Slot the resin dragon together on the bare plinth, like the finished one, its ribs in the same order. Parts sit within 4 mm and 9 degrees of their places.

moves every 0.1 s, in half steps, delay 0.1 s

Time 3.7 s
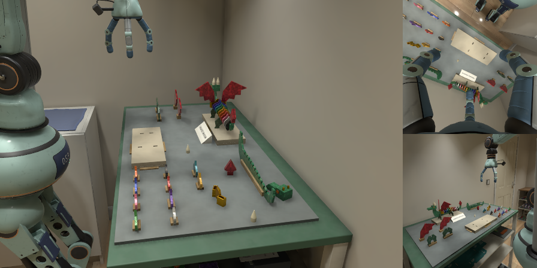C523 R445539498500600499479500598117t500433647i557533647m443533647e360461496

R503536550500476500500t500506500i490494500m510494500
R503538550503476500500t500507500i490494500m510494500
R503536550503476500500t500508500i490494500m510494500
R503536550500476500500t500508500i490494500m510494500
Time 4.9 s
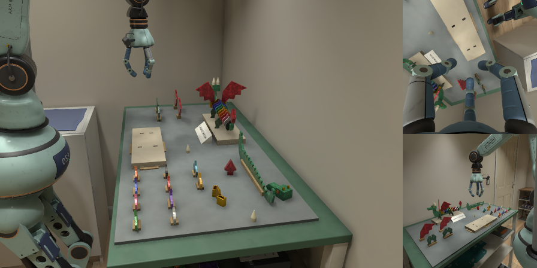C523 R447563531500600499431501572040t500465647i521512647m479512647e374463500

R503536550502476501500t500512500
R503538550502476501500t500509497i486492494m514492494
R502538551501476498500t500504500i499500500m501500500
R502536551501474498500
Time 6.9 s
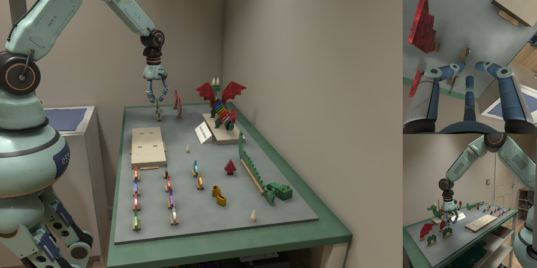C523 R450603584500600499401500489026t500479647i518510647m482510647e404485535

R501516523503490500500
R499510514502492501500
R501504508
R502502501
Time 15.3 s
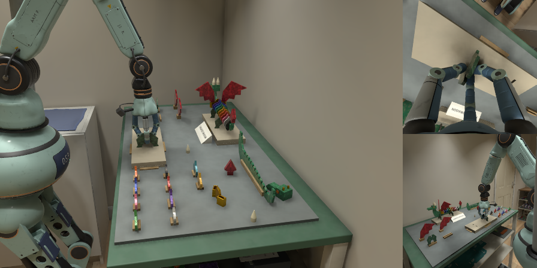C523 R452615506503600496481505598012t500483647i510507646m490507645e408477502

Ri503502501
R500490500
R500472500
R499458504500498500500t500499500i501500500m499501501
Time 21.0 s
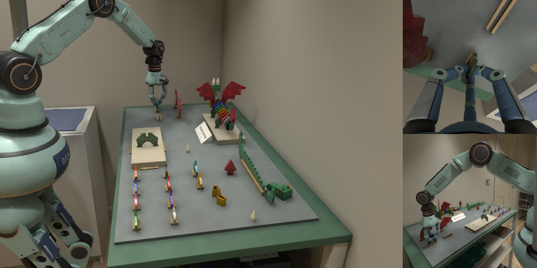C523 R447616616500600500402500482003t500488646i506505645m494505645e406504556

R500498500i488490492m511490492
R500482497500502500500t500513493
R499468492i489490492
R499468477500512500500
R501476461500524500500i487491491m513491491
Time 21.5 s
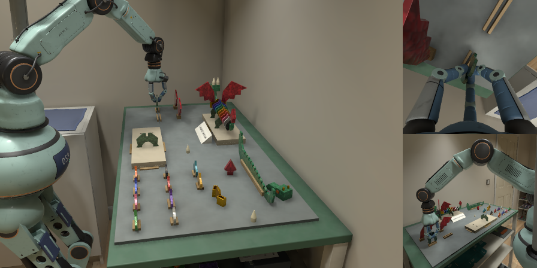C523 R447611614500600500401500483002t500488646i506505645m494505645e405502555

R501482448498532499500
R501482438498536499500
R500482436501538498500
R500484433501538498500
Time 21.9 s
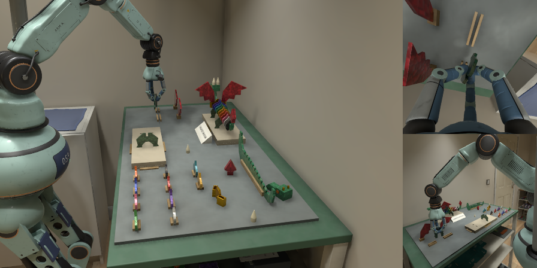C523 R447607603501600500400501508002t500488646i506505645m494505645e404494548

R500488433498538499500
R500492436497538500500
R501494434498538499500
R501494434498536499500
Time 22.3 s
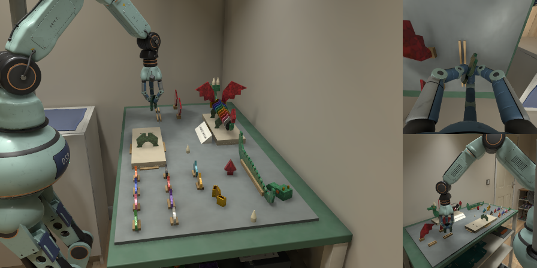C523 R447605588502600499407502536002t500488646i506505645m494505645e403487539

R501496434500536500500
R501500434500538500500
R501500431498538499500
R500500433497536500500
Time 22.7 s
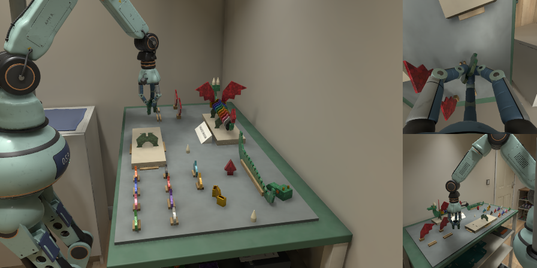C523 R447604574502600499421502561002t500488646i506505645m494505645e402481531

R500502433497538500500
R501504434498538499500
R501506434498538499500
R501506434498538499500
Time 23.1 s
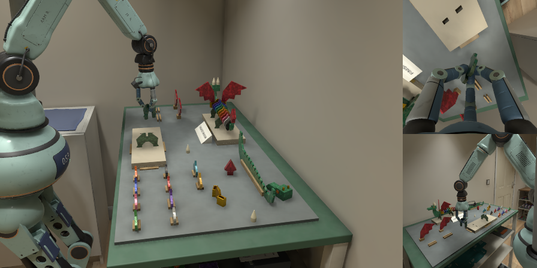C523 R447605559502600497441503581002t500488646i506505645m494505645e401478525

R500508433498536499500
R500508433497536500500
R502510437497536500500
R502510444498532499500
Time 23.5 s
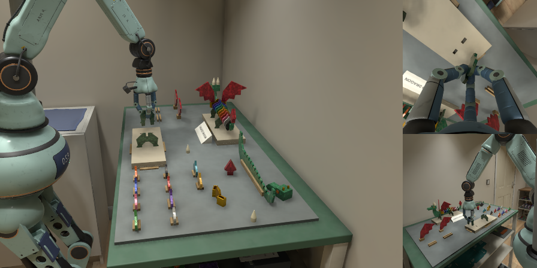C523 R447607544501600496466504594002t500488646i506505645m494505645e401476518

R502506457498524499500
R500504473500516500500
R499502487500508500500
hold
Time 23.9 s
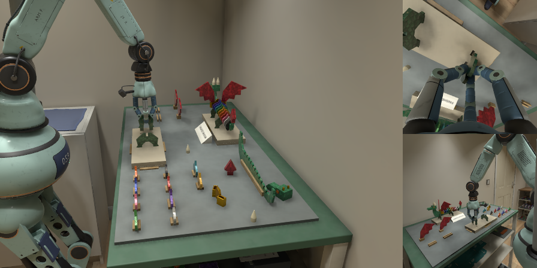C523 R447608536501600496482504598002t500488646i506505645m494505645e401475515

hold
hold
hold
R500508500497500500500
R501516498497498500500
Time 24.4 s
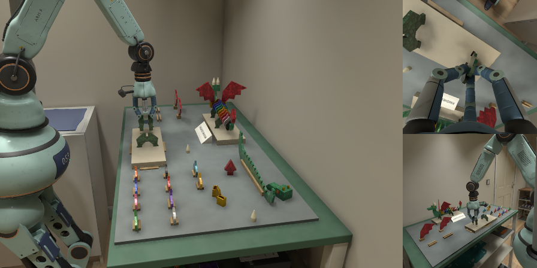C523 R447608536501600495482505598002t500488646i506505645m494505645e401475515

R501520498499498502500
R501518498
R500520500
R500520500
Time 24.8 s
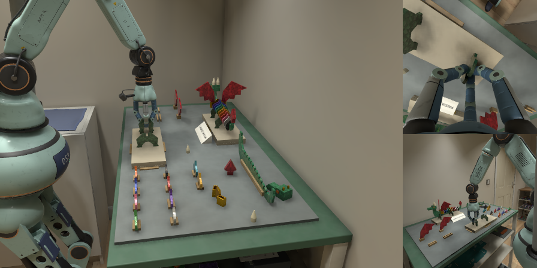C523 R447612536500600494481506598002t500488646i506505645m494505645e404477516

R498516499
R498508499
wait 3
Rt500507497i494495496m507495496
Rt500501500i499500500m501500500
Rt500498500i502501500m498501500
Rt500496500i504502500m496502500
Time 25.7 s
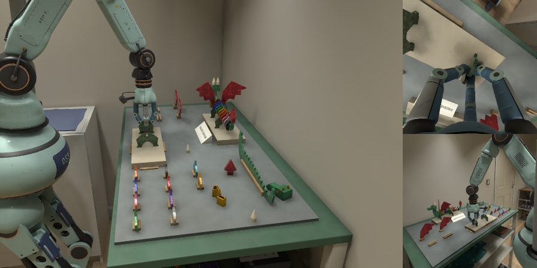C523 R447614536500600494481506598003t500488647i506506645m494506645e406478517

Rt500492499i508503500m492503500
Rt500492500i510504501m491503501
Rt500496500i508503501
Ri504501501
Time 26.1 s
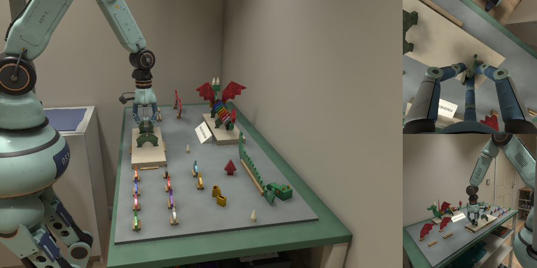C523 R447615536500600494481506598018t500481646i513509646m487509646e406478517

R502490501
R502472501i501500500
R501456498500502500500t500499500i501500500m498501500
R506448495500504500500
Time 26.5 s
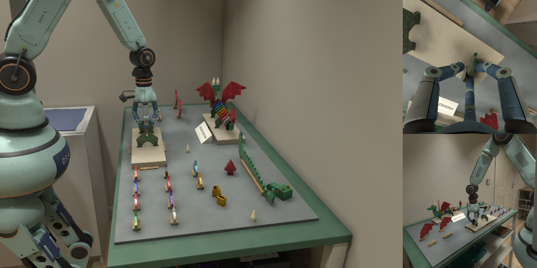C523 R447612536500600494481506598024t500480646i517510646m483510646e404477516

R519444484501510498500
R537440473504522498500i501500500
R551444461504532498500
R563452455505536496500
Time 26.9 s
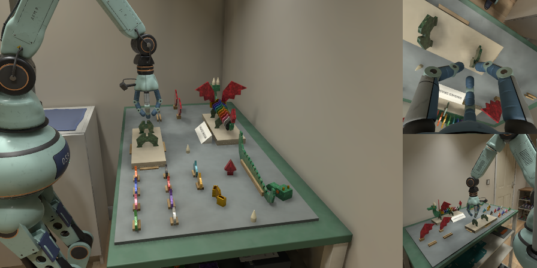C523 R451600533501600496490505599026t500479646i518510646m482511646e398472511

R570468449504536495500
R576484444504538495500
R580494442504538495500
R581498441502538494500
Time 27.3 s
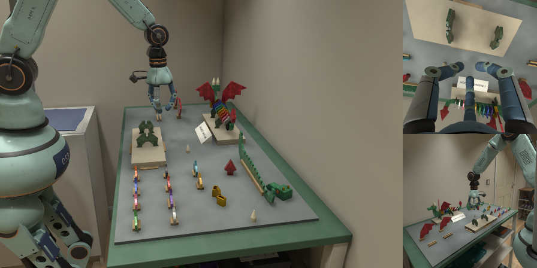C523 R466592522503600498518501598027t500479646i518510646m482511646e401473505

R581500441502536494500
R581500441502536494500
R581500441500538493500
R581500441502538491500
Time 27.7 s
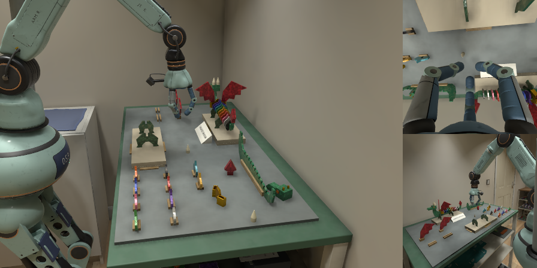C523 R484592509506600499544498590027t500479646i518510646m482511646e410478501

R580502442502536491500
R579506444500536493500
R579512444500538493500
R577518443499538492500
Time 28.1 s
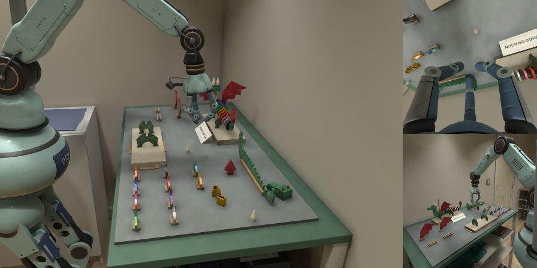C523 R501592496510599498567494574027t500479646i518510646m482511646e420486497

R575524446499536492500
R575530446499536492500
R574536447499538492500
R572542449498538493500
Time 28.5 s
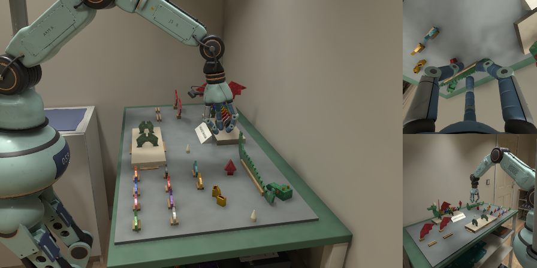C523 R518597484514599494585491552027t500479646i518510646m482511646e431498492

R570546452498536493500
R566544454496532492500
R556536462498528493500
R539526474498520496500
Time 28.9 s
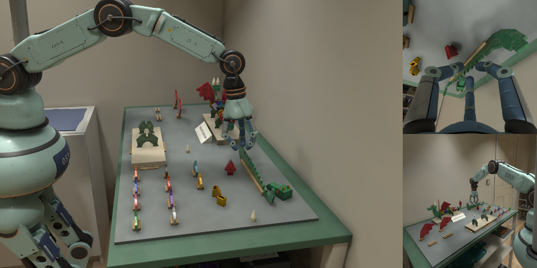C523 R533606473516598488595488528027t500479646i518510646m482511646e442516488

R521516485498512496500
hold
R501500498
hold
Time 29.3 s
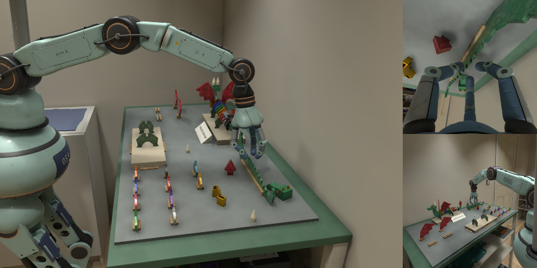C523 R538610469517598486597486518027t500479646i518510646m482511646e445525487

hold
hold
R502510501499500502500
R503522502500500503500
R503530500
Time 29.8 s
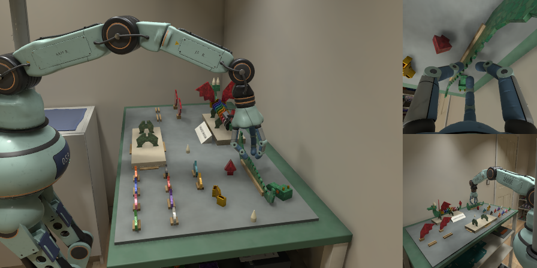C523 R539611469517598485597486518027t500479646i518510646m482511646e445526487

R502532494
R502528494
R501522496
hold
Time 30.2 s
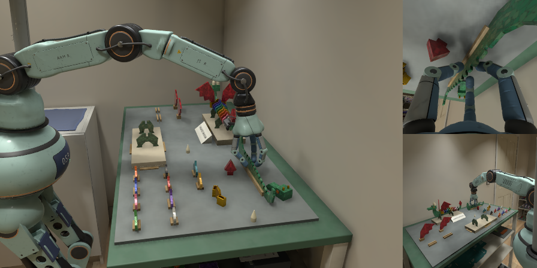C523 R539617468516598486597487518027t500479646i518510646m482511646e447531486

R500502500
Rt500505500i496498500m504498500
hold
Rt500505500i496498500m504498500
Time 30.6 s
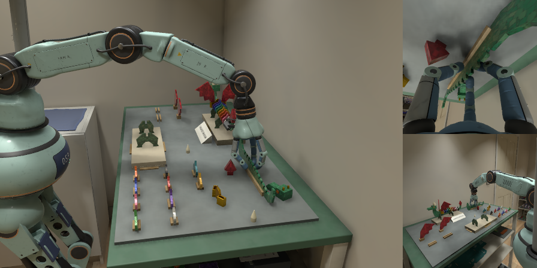C523 R539619468516598486597487518025t500480647i518510646m482511646e447532486

Rt500505500i496498500m504497500
Rt500505500i496498500m504497500
Rt500505500i496498500m504497500
Rt500503500i496497500m504497500
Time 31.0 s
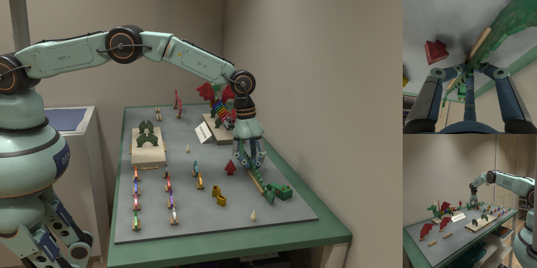C523 R539619468516598486597487518013t500486647i513507647m487508647e447532486

Rt500499500i500499500m505497500
Rm505497499
Rt500500499m506496499
Rm506496499
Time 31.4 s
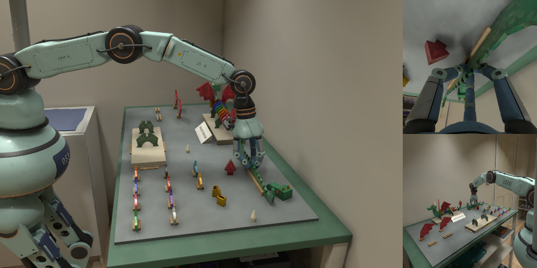C523 R539619468516598486597487518010t500486647i511506647m491506647e447532486

Rt500504498i496498498m503497498
Rt500510496i489494494m509494493
Rt500515493i483491490m515490488
R500500500t500516492i484490489m517489487
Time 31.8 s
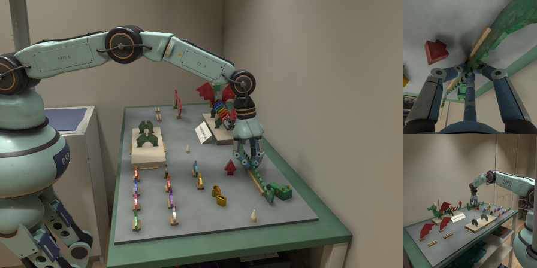C523 R539619468516598486597487518005t500487647i509505645m494505646e447532486

hold
R500496500i485491490
R500482500m515489489
R496466502
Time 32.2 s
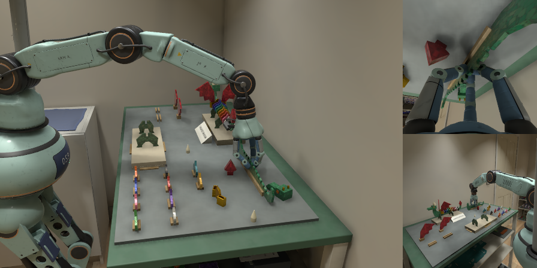C523 R539619468516598486598487518002t500488646i507505645m495505646e447532486

R479456512
R458456524
R435452537t500515492m516489488
R422452545499500502500
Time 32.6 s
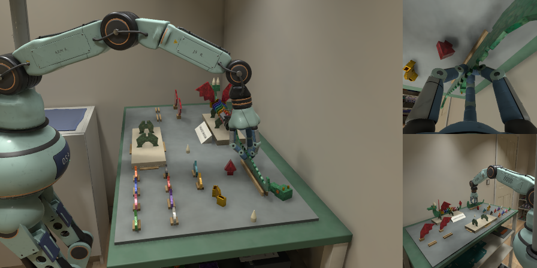C523 R535611470516598486597487518002t500488646i506505645m495504646e443520487

R414454549
R412460549
R409468550501500506500
R409478550499500512500
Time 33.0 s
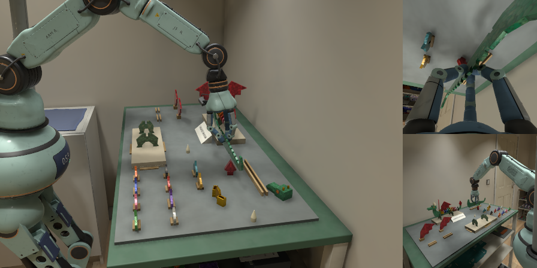C523 R517601480516598485597487518002t500488646i506505645m495504645e430497493

R408486554498500513500
R408492554497502515500
R408498554498502516500
R406500553498502516500
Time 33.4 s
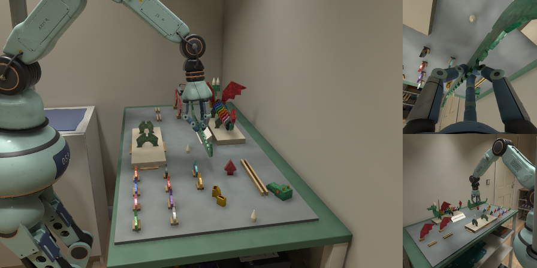C523 R496597492509598483598494518002t500488646i506505645m495504645e420486499

R406500553498500513500
R405500554499500512500
R408500554
R408500554
